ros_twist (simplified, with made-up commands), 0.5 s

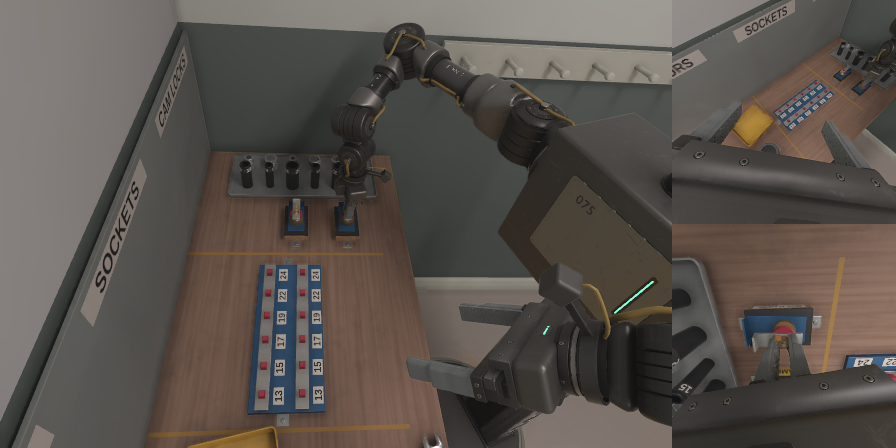R 313 -499 87, 0 0 -100, 13 99 0, 14. L 472 62 515, 47 -63 -62, -88 -40 -26, 110. Base. Camera 689 191 935, -29 -58 -76, -93 36 7

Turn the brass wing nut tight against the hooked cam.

right_twist: {linear: {x: -0.002, y: 0.000, z: 0.000}, angular: {x: 0.00, y: 0.00, z: 0.00}}
right_gripper: {position: 0.036}
left_twist: {linear: {x: 0.000, y: 0.000, z: 0.000}, angular: {x: 0.00, y: 0.00, z: 0.00}}
left_gripper: {position: 0.110}
cmd_vel: {linear: {x: 0.000, y: 0.000}, angular: {z: 0.000}}
